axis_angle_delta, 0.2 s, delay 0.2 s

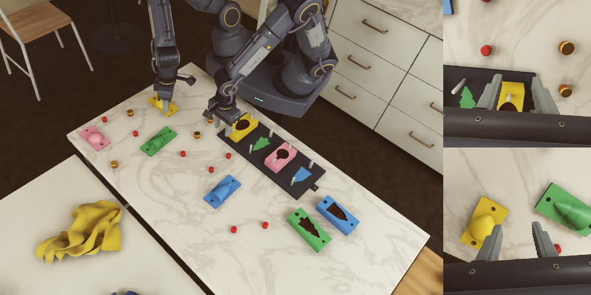R 427 -194 949, 3 -6 -100, 86 51 0, 42. L 397 38 949, 0 1 -100, -17 -98 -1, 42. Base. Camera 1134 477 1956, -52 -31 -79, -57 82 5

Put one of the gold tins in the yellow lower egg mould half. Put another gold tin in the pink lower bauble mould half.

right position: 4.9 -10.1 -0.1; rotation: 0.13 0.05 -0.99 18.9
left position: 2.4 -8.2 -0.3; rotation: -0.95 -0.25 -0.18 0.4
base: 0.0 0.0 0.0
